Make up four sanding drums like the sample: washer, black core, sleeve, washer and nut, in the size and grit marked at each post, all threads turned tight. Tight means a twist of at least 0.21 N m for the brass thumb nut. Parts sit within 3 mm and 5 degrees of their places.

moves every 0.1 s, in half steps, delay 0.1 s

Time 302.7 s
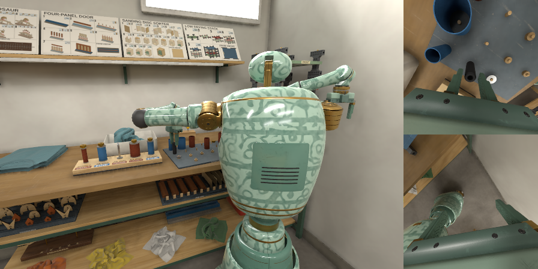C515 R678549508500600501600500492110e615521529 L459598545501600499572499431036e433542478

L499514498
L499506498502500499481
hold
hold
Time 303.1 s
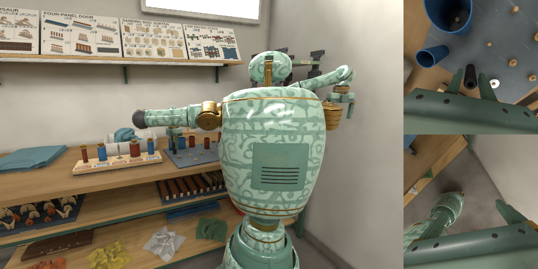C515 R678548508500600501600500492110e615521529 L459601545501600500572499431024e433541477

hold
L500496500
L500482500
L502460499500500500490
L501424497
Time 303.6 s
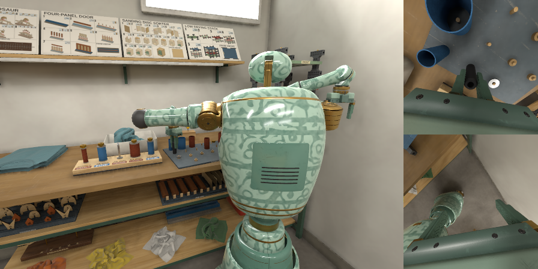C515 R678549508500600501600500492110e615521529 L459599545501600500572499431024e433541477

L499396496
L487388494498492501500
L472400486498482501500
L445426472500462500500
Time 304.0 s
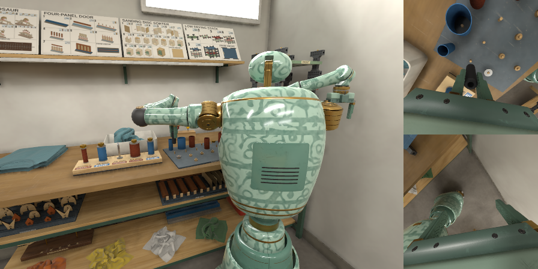C515 R678549508500600501600500492110e615521529 L458579544501600500575499433024e433538477

L417450458500444500500e493424433
L402466450500436500500
L395474448501434502500
L395482448501434502500
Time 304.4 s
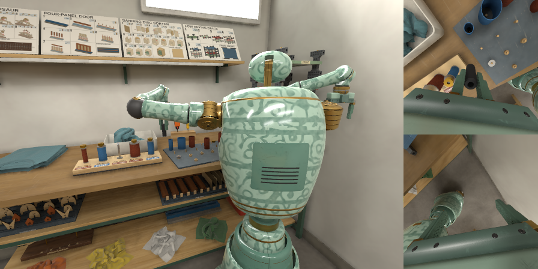C515 R678548508500600501600500492110e615521529 L441569536501600500594499467024e432523462

L395486448501434502500
L395492448501434502500
L393496449499434503500
L395498448498434501500e504498480
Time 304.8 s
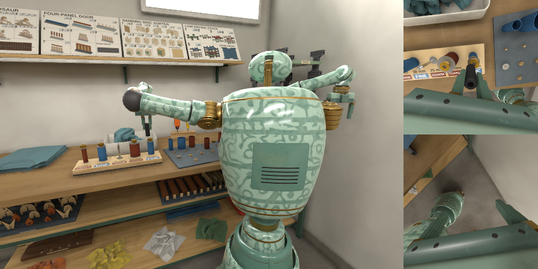C515 R678548508500600501600500492110e615521529 L419567525501600501599499515024e434517453

L395498448499436503500
L400498451501446502500
L407498454501458502500
L433498467499476503500
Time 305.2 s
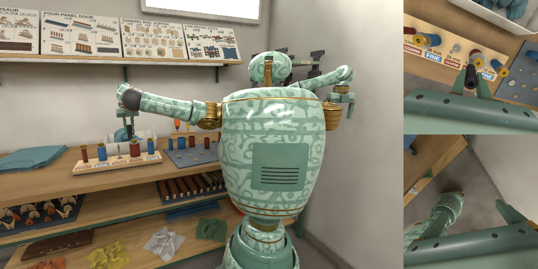C515 R678548508500600501600500492110e615521529 L397567514501600501584499555024e434517452

L458500480
L479500492
L490500495
hold
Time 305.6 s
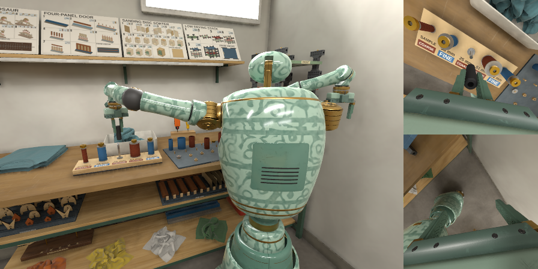C515 R678549508500600501600500492110e615521529 L389567510500600500580500561024e434517453

L500498500
hold
hold
hold
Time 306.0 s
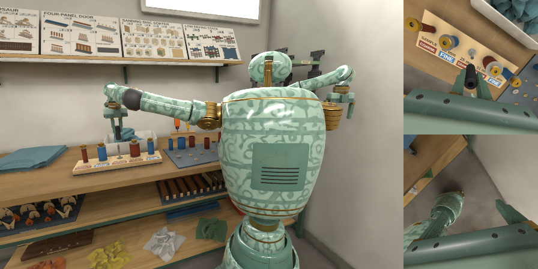C515 R678549508500600501600500492110e615521529 L389567510500600500580500560024e434517453

L494502508
L489506516502500499500
L483514520
L485518520
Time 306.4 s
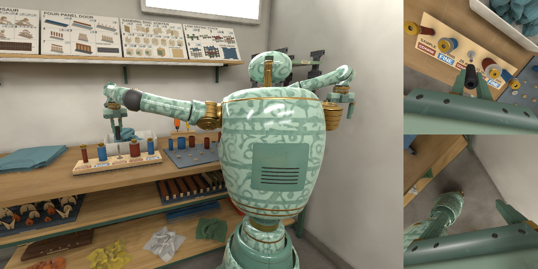C515 R678549508500600501600500492110e615521529 L387568513500600501580499560024e433519457

L491518511
L497514503
L500512500
L502514499
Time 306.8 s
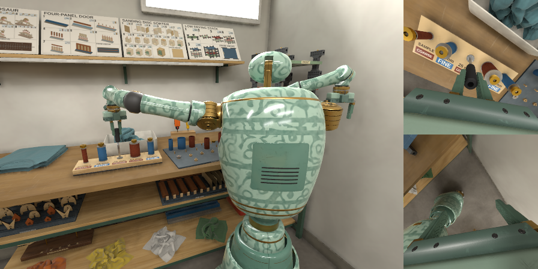C515 R678548508500600501600500492110e615521529 L385572515500600501580499560024e433521459

L500522500
L500532500
L500546500
L501556497
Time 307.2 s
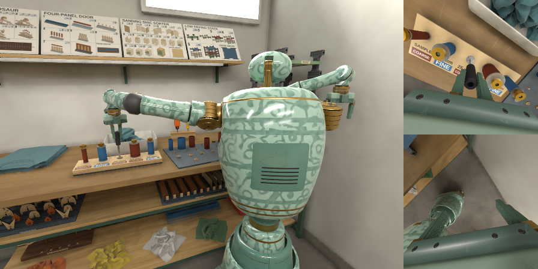C515 R678548508500600501600500492110e615521529 L385579515500600501580499560024e433523459

L500560500
L500558500
L502548499
L502538499
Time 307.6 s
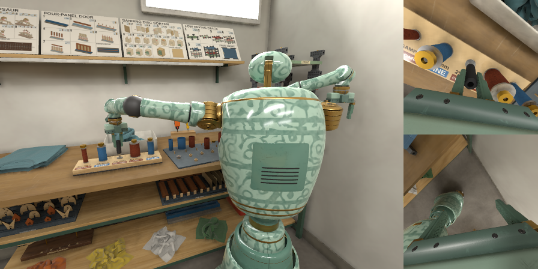C515 R678548508500600501600500492110e615521529 L385591515500600501580500560024e432526459

L502522499
L502512499
Le501506496
hold
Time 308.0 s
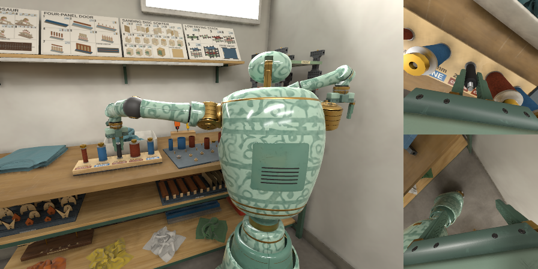C515 R678548508500600501600500492110e615521529 L385594515500600501580500560024e432527459

hold
hold
L502498499500500500512
hold
hold
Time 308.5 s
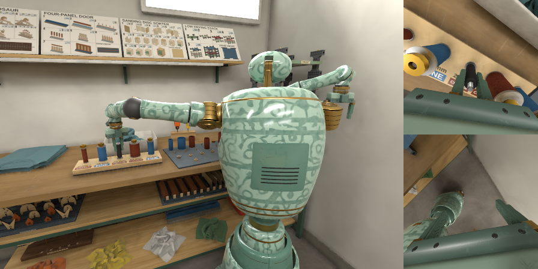C515 R678548508500600501600500492110e615521529 L386594515500600501580499560036e432527459

hold
L499486498
L500464500
L502434499
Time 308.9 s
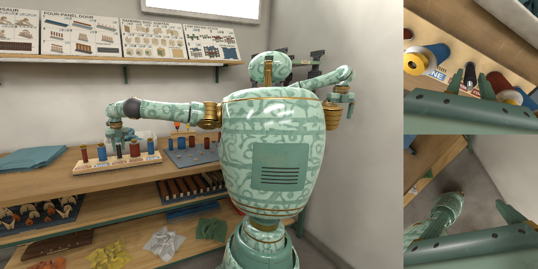C515 R678548508501600501600500492110e615521529 L386592515500600501580500560036e432526459

L504404501
L525410513500500500504e504478494
L557444532500502500500e502492493
L588480551500504500500
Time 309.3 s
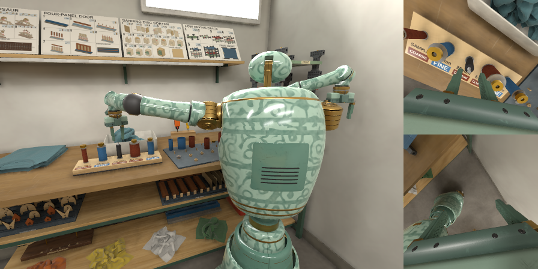C515 R678548508501600501600500492110e615521529 L389576517500600501580500560040e433522457

L611498563500506500500
L621504568499506498500
L625504569499508498500
L626504570499508498500
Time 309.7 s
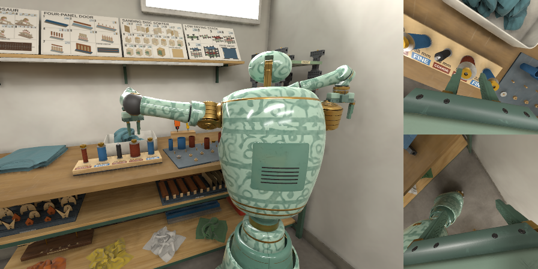C515 R678549508501600501600500492110e615521529 L411574530499600501582500557040e432524461

L626502570501508497500
L626502570501508497500
L626500570499510498500
L623502569499510498500e520576601
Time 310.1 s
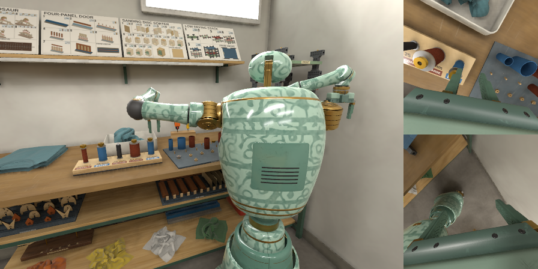C515 R678548508501600501600500492110e615521529 L437575545500600501586500552040e432535476

L623502569501508497500e530550604
L624500571500508500500e537522601
L624498571500508500500e545506601
L625498569499508498500e553494598
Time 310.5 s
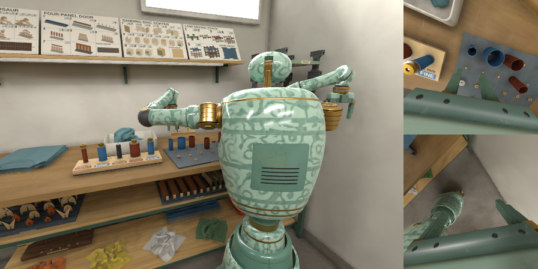C515 R678548508501600501600499492110e615521529 L463575560500600500589500546040e440542497

L625502567501508497500e558482593
L623502569502508499500e565474588
L622500570502508499500
L623500569501510497500
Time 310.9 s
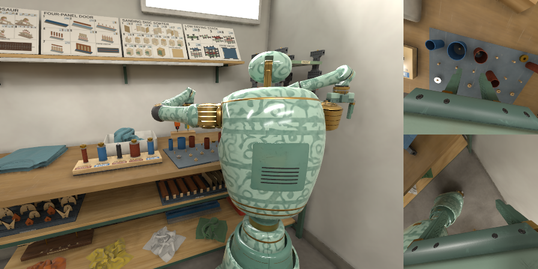C515 R678548508501600501600499492110e615521529 L488575575499600500591501541040e453538517

L623504569499510498500e600490581
L623512569499508498500e608490572
L621524568501508497500
L613540564502506499500
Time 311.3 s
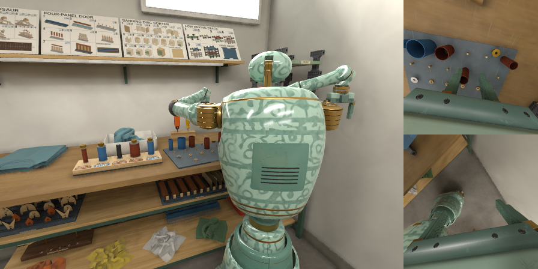C515 R678549508501600501600499492110e614521529 L514576589500600499594501535040e476536533

L606556560502506499500
L588554549
L559544533
L531528519
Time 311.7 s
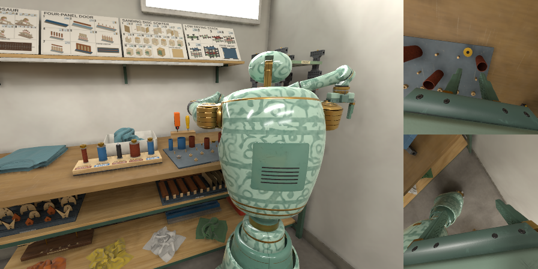C515 R678549508501600501600500492110e614521529 L534585601499600499595501532040e498539540

L514516510
L506508504
hold
hold
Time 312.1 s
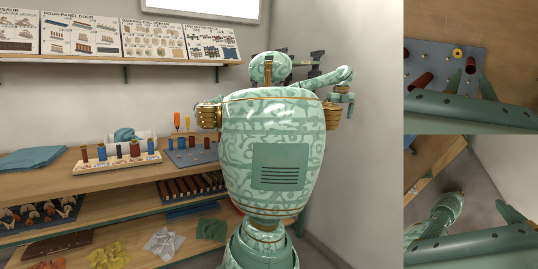C515 R678549508500600501600500492110e615521529 L537588603500600500595500532040e501540540

L499500498
hold
hold
L497514503
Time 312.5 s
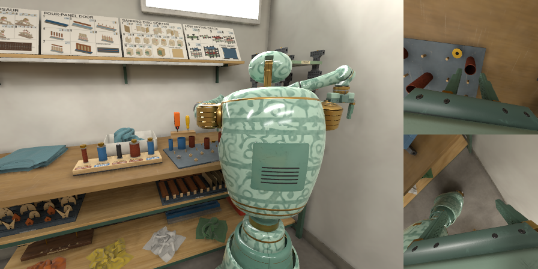C515 R678549508500600501600500492110e615521529 L537588603500600500595500532040e501540540

L496530506499500498500
L497546503
L498552501
L499544498
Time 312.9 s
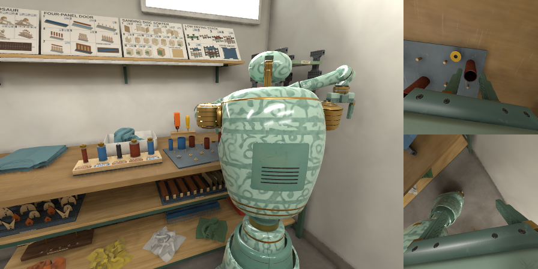C515 R678549508500600501600500492110e615521529 L537597604501600499595499532040e502545540

L500526500
L500514500
L500506500500500500484
L499502498
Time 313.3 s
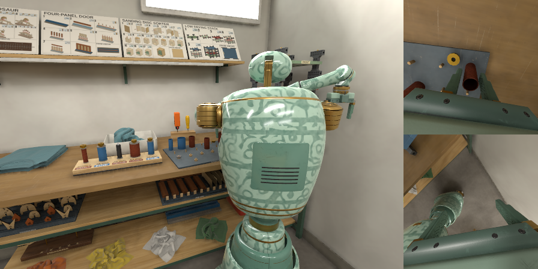C515 R678549508500600501600500492110e615521529 L537601604501600499595499532027e502547540

hold
hold
L500496500500500500495
L500480500
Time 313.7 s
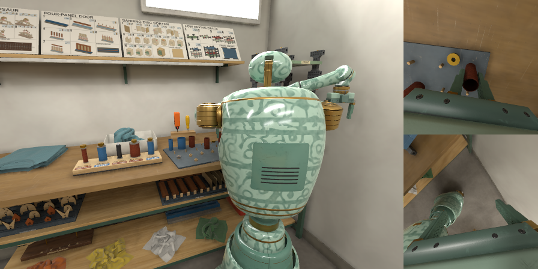C515 R678549508500600501600500492110e615521529 L537601604501600499595499532028e502547540

L499456498
L499418498
L499390496
L486386490
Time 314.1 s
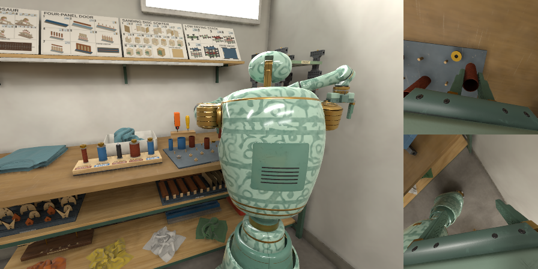C515 R678548508500600501600500492110e615521529 L537586604501600500595499532028e501538540

L467400477500498500500
L434428458500496500500e413474484
L405452441498496501500
L389470431498494501500
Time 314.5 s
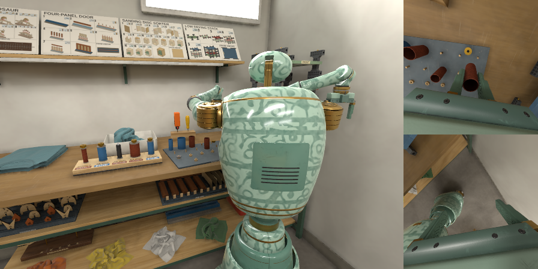C515 R678549508500600501600500492110e615521529 L524570596500600501594499534028e485531536

L386476428498492501500
L385486426497492499500
L385492426497492499500
L383498426498492501500
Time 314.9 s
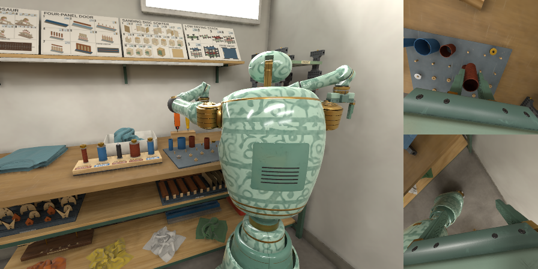C515 R678549508500600501600500492110e615521529 L501567581501600501592499539028e460531523

L385500426498492501500
L385500426498492501500
L383500426498490501500
L383500426498492501500
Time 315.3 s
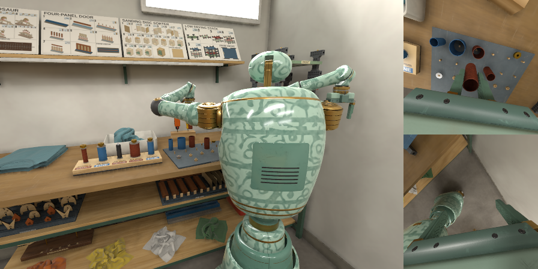C515 R678549508500600501600500492110e615521529 L477566566501600501589499545028e443532504

L383500426498492501500
L383500426498492501500
L383500426498492501500
L383500426498492501500
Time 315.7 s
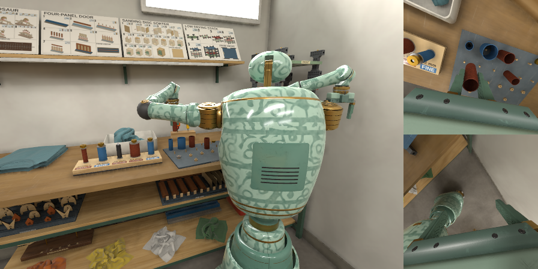C515 R678549508500600501600500492110e615521529 L454566551501600500587499549028e434533484

L383500426499492503500
L383500426499492503500
L383500426499492503500
L383502426498490501500
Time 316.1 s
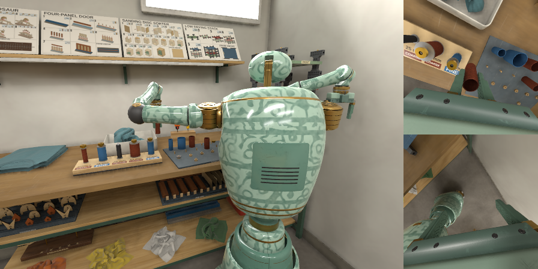C515 R678548508500600501600500492110e615521529 L430566536501600500584499554028e431535467

L383500426501490502500
L383500426501492502500e502482447
L383498426499494503500e504472454
L389496431499494503500
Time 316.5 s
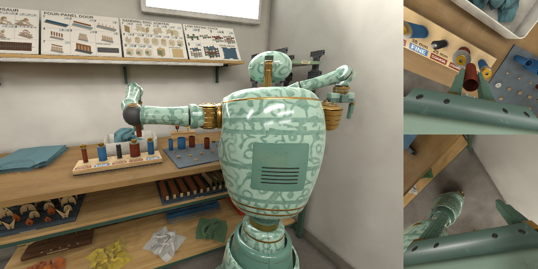C515 R678549508500600501600500492110e615521529 L407567521502600500581499559028e432532456

L399496436
L426500453
L452500467
L474498483
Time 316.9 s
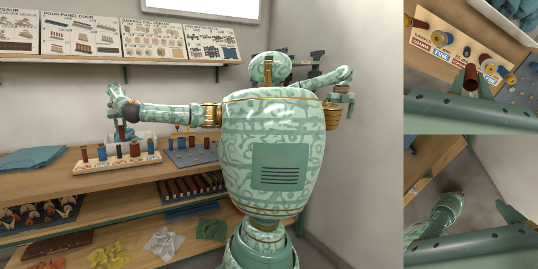C515 R678548508500600501600500492110e615521529 L391567511501600500580499560028e432529453

L485498492
hold
hold
hold
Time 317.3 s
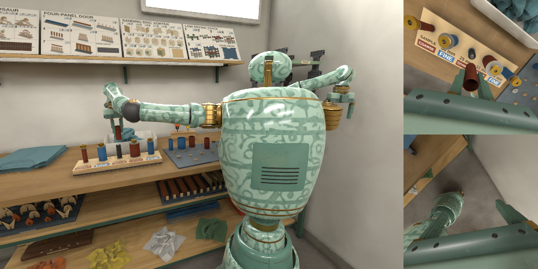C515 R678548508500600501600500492110e615521529 L389567510500600500580500560028e432529454

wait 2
L492506507
L484514516
L482528523
L482538523
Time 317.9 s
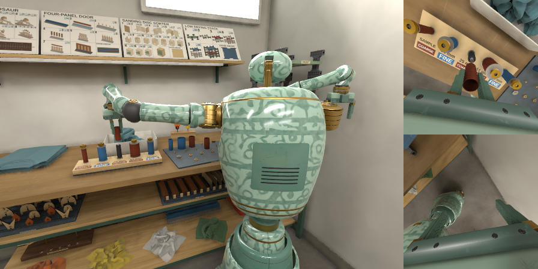C515 R678549508500600501600500492110e615521529 L387570513501600500580499560028e432530458

L487532513
L495520504
L500512500
L502512499
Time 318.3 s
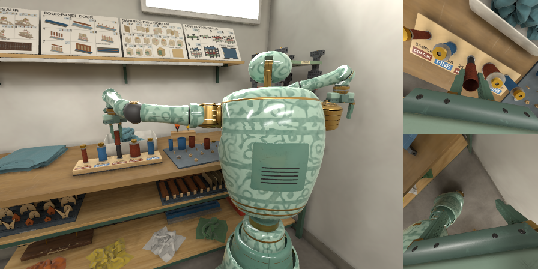C515 R678548508500600501600500492110e615521529 L385575515500600500580500560028e431532460

L501516497
L499518498
L499522498
L500528500
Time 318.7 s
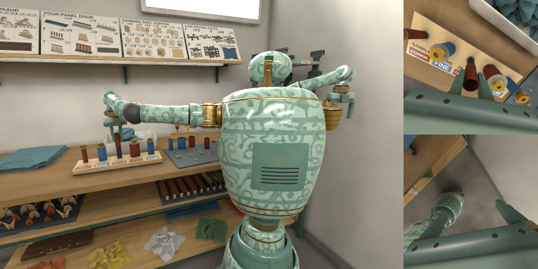C515 R678548508500600501600500492110e615521529 L385579515500600500580500560028e431532459

L500532500
L500532500
L501532497
L501532497
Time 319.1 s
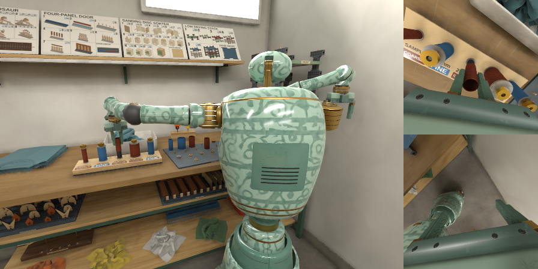C515 R678548508500600501600500492110e615521529 L385586515501600500580500560028e431533458

L500532500
L500530500
L500526500
L500520500e500508500
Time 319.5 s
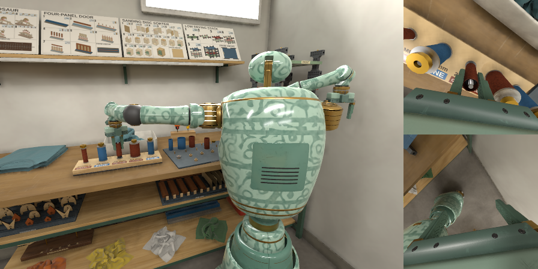C515 R678548508500600501600500492110e615521529 L385593515501600500580500560028e431534459

L500512500e500508500
L502506499e498508501
L501502497e498504501
hold
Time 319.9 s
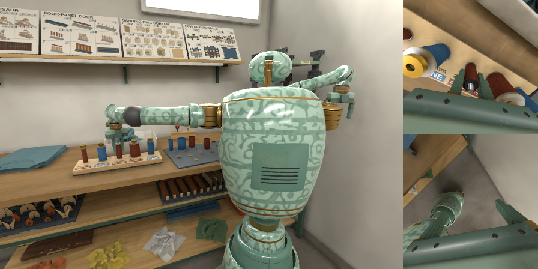C515 R678548508500600501600500492110e615521529 L385595515500600500580500560028e431536458

hold
L500500500
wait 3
L500500500500500500512
hold
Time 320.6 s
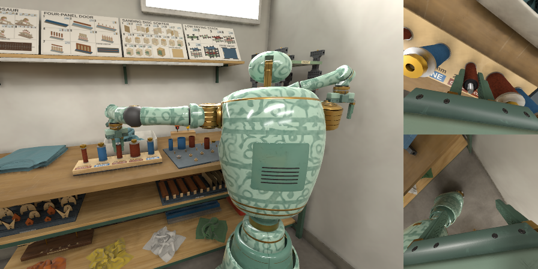C515 R678549508500600501600500492110e615521529 L385595515500600500580500560032e431536459

L499498498
L501482497
L501460497
L501426497
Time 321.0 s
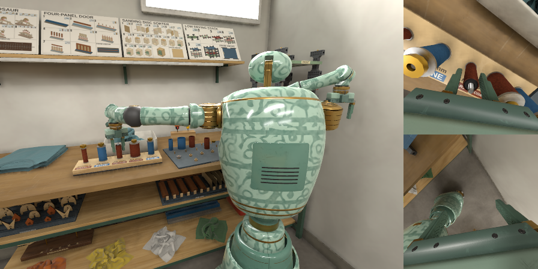C515 R678548508501600501600500492110e615521529 L385592515500600500580500560040e431535458

L506400498500500500503
L533414504
L566450510e501496477
L599480514e501506466
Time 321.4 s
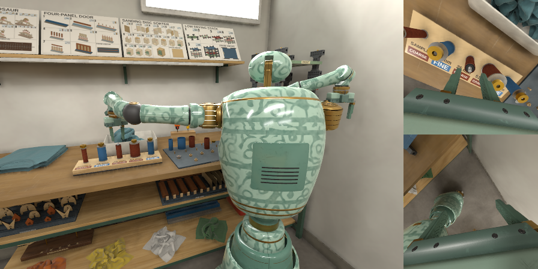C515 R678548508501600501600500492110e615521529 L389576515500600500580500560043e432532455

L624498519
L638504518499498498500
L643504519
L643504519e499516498
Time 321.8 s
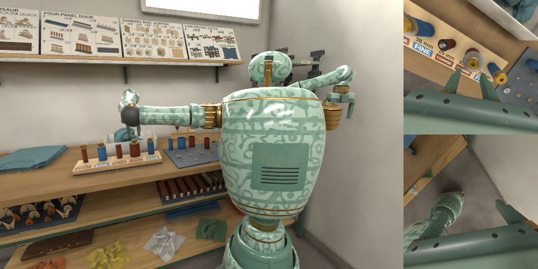C515 R678548508501600501600500492110e615521529 L415575519499600500579501561043e432533449

L641506519
L639516520
L636528519
L628544517499498498500
